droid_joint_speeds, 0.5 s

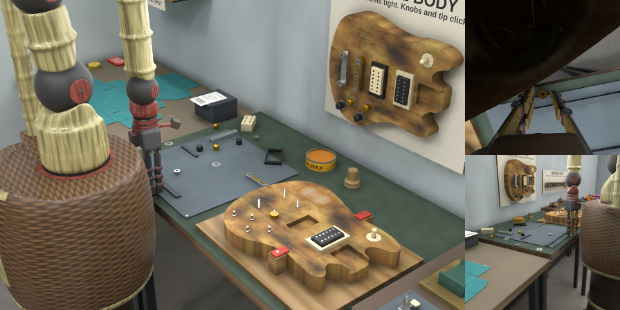R joints -23 -7 58 128 -12 1 -144, 236 87 859, 0 -1 -100, 2 100 -1, 36. Torso joints 287. Base. Camera -166 -1270 1695, 38 79 -47, 90 -44 -2

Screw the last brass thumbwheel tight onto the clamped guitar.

[0.00, -0.04, 0.13, -0.09, -0.03, 0.00, 0.03, 0.72, 0.000, 0.000, 0.000, 0.000]
